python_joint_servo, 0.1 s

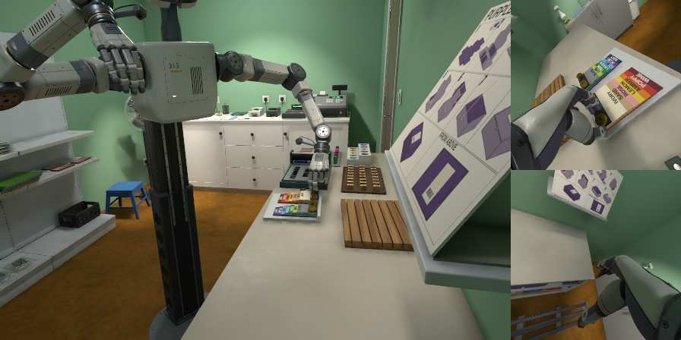R joints 74 73 -37 124 -101 98 -136, 456 -326 524, 0 0 -100, 100 0 0, 96, tips 15 -12 123, 21 106 124, 4 106 125, -13 107 122, -28 104 102. L joints 20 82 -68 93 -42 29 84, 348 427 64, -1 0 -100, -52 86 0, 30, tips 15 -25 124, 24 -69 125, 6 -69 125, -10 -40 64, -22 -39 59. Torso joints 916. Base. Camera 1233 -605 559, -74 60 -29, 64 77 -5
right.servo_j([1.283, 1.269, -0.651, 2.165, -1.767, 1.712, -2.378])
right.gripper.move(0.096)
right.move_thumb(0.015, -0.012, 0.123)
right.move_index(0.021, 0.106, 0.124)
right.move_middle(0.004, 0.106, 0.125)
right.move_ring(-0.013, 0.107, 0.122)
right.move_little(-0.028, 0.104, 0.102)
left.servo_j([0.341, 1.435, -1.191, 1.616, -0.741, 0.504, 1.471])
left.gripper.move(0.030)
left.move_thumb(0.015, -0.025, 0.124)
left.move_index(0.024, -0.069, 0.125)
left.move_middle(0.006, -0.069, 0.125)
left.move_ring(-0.010, -0.040, 0.064)
left.move_little(-0.022, -0.039, 0.059)
torso.move(0.916)
base.move(0.000, 0.000, 0.000)

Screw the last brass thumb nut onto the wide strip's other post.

right.servo_j([1.284, 1.267, -0.652, 2.164, -1.769, 1.713, -2.378])
left.servo_j([0.268, 1.487, -1.209, 1.730, -0.599, 0.190, 1.598])
left.gripper.move(0.029)
left.move_thumb(0.015, -0.024, 0.124)
left.move_middle(0.006, -0.068, 0.125)
left.move_ring(-0.010, -0.040, 0.066)
left.move_little(-0.021, -0.039, 0.059)
